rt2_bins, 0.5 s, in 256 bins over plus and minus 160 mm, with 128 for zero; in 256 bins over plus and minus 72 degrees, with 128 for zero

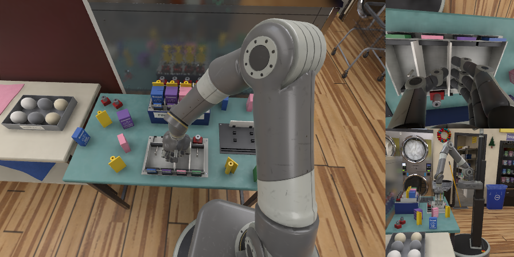R 359 357 919, -2 12 -99, -20 97 12, 3, tips 0 -15 176, 30 10 178, 0 11 178, -30 12 178. Base. Head 15 56. Camera 8 176 1704, 54 15 -83, 27 -96 0

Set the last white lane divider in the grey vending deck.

0 129 127 154 128 128 128 216 128 121 128 128 137 128 128 136 128 128 135 128 128 128 128 128 128
